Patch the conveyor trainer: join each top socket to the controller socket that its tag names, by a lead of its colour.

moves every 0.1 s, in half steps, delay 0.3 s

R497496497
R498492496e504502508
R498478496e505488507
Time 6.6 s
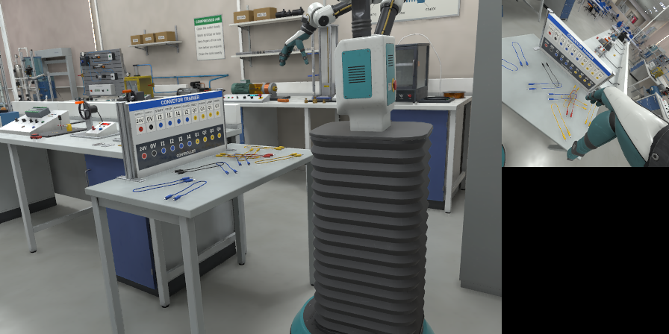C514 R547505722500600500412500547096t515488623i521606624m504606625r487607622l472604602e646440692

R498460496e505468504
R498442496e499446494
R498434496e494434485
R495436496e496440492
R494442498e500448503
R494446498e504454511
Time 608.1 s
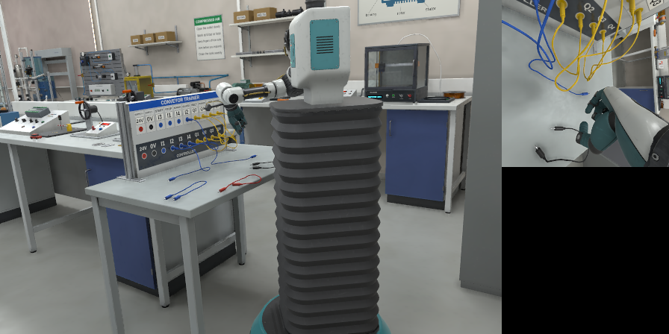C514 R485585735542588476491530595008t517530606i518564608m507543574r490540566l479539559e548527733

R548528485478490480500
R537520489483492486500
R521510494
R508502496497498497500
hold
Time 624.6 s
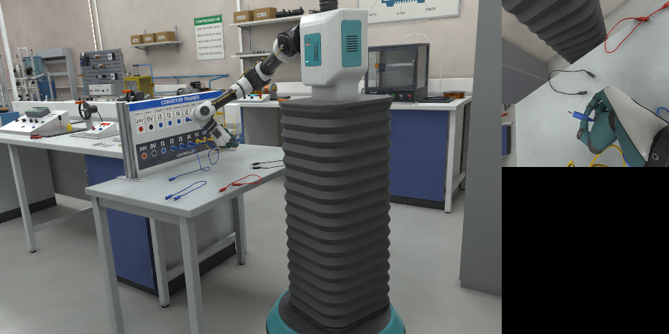C514 R481593736559549564533558425001t519535606i519557607m507545563r490543556l478542551e511518736

B501521481
hold
R492506509
hold
hold
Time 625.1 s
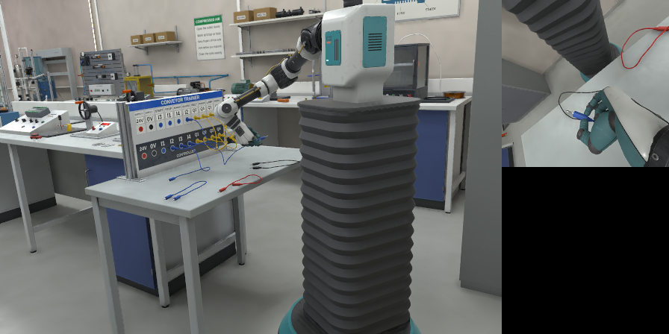C514 R507590726566549557523559423001t519535606i519557607m507545563r490543556l478542551e535519724

hold
hold
hold
hold
hold
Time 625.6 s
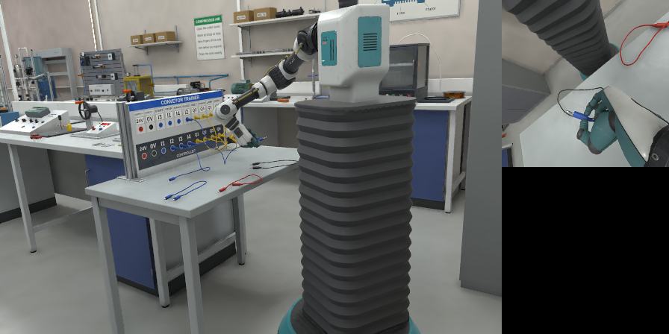C514 R505592728566549557523558422001t519535606i519557607m507545563r490543556l478542551e535517725

hold
hold
hold
R494490498500508503500
R484486500501516506500
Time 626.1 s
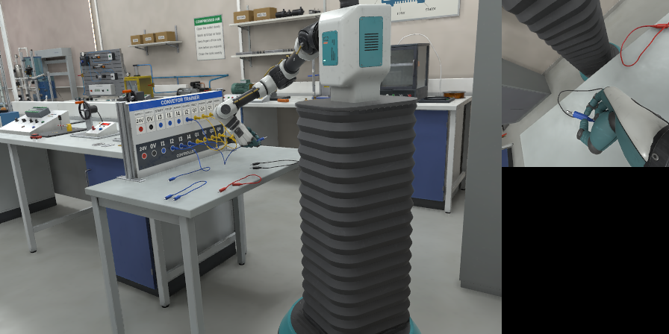C514 R505592728566549557523558422001t519535606i519557607m507545563r490543556l478542551e535518725

R473480504502528510500
R469480503504534511500
R466478504506540512500
R468480502503542513500
R469482503503542513500
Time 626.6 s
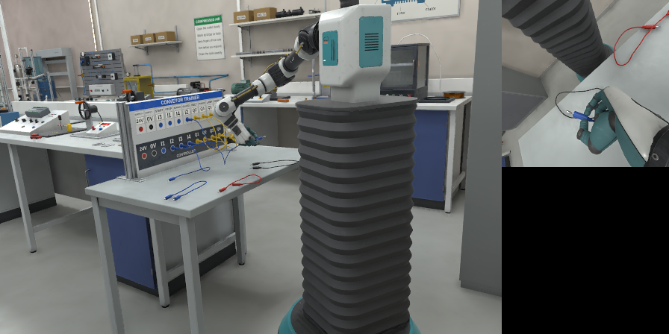C514 R503590728569551551514559421001t519535606i519557607m507545563r490543556l478542551e533515726

R470486502504542511500
R470488502504542511500
R472488503505542509500
R473486504505542509500
R475486506505544507500
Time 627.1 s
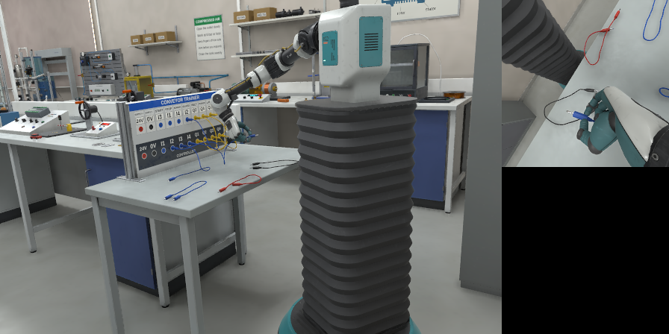C514 R495587728578557528482562423001t519535606i519557607m507545563r490543556l478542551e529506727

R476484504506542505500
R476484504506544502500
R476484504506542502500
R478484502504544501500
R480484502506544499500
